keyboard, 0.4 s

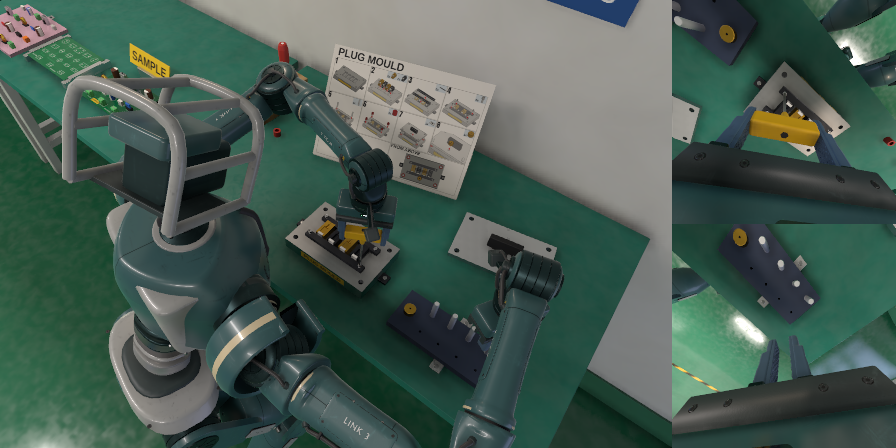R 285 762 341, 0 100 -1, 93 1 36, 16. L 73 791 584, 0 100 5, -98 -1 18, 75. Base. Camera 944, 2 79 61, 100 -2 0

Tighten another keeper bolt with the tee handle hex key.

L> d3 s2 e47 x10
